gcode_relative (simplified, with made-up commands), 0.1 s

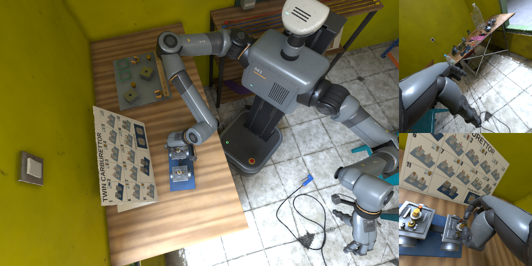R 554 -161 118, 0 0 -100, 47 -88 0, 6, tips 16 30 108, 25 63 109, 6 43 73, -13 40 65. L 423 509 239, 1 0 -100, -64 -77 0, 96, tips 17 13 122, 29 -106 123, 6 -107 125, -18 -107 121. Base. Camera 710 149 1064, -27 -28 -92, -66 75 -3

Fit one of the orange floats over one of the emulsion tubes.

T1 G91 G1 X0.0 Y0.0 Z0.0 A0.0 B0.0 C0.0 S5.5
T1 M100 (middle) 0.0 -0.4 1.2
T1 M100 (ring) 0.2 0.0 1.2
